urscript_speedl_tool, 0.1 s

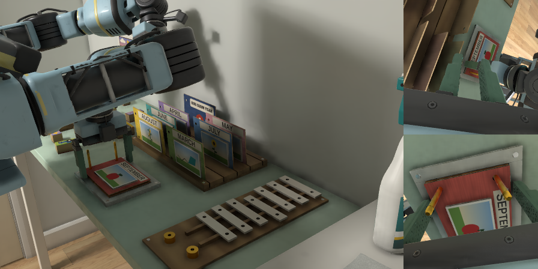R -251 470 937, 1 100 0, 80 -1 60, 110. L -124 286 1056, 6 77 -64, -62 -47 -63, 24. Base. Camera 1278, -2 39 92, 100 5 0

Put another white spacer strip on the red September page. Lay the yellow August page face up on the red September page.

speedl(in_tool([-0.039, 0.012, -0.073, 0.00, 0.00, -0.18]), a=5) # right
rq_move(0) # right
speedl(in_tool([0.000, 0.000, 0.000, 0.00, 0.00, 0.00]), a=5) # left
rq_move(200) # left
set_base([0.000, 0.000, 0.00])
